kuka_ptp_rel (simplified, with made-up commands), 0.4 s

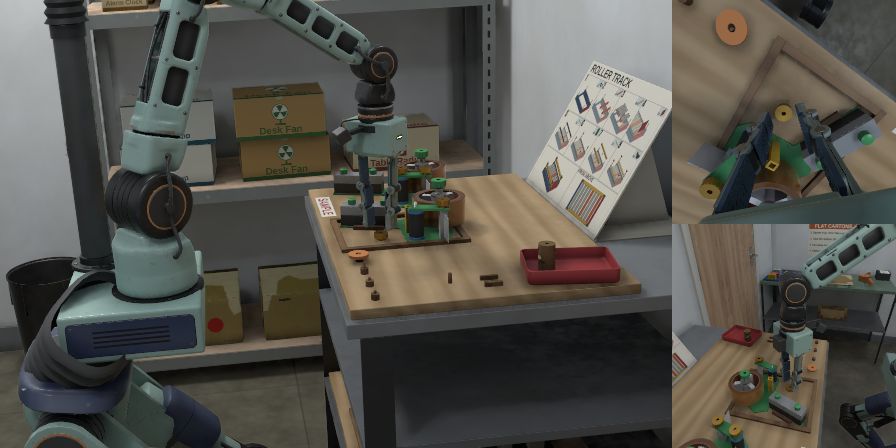R joints -35 15 -14 111 5 55 -29, 426 166 63, 0 1 -100, -74 67 0, 35. Torso joints 219. Base. Camera 160 -1558 614, 10 95 -31, 99 -12 -5

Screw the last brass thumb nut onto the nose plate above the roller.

PTP_REL {A1 0.45, A2 1.64, A3 0.31, A4 1.09, A5 0.55, A6 -2.67, A7 -0.56}
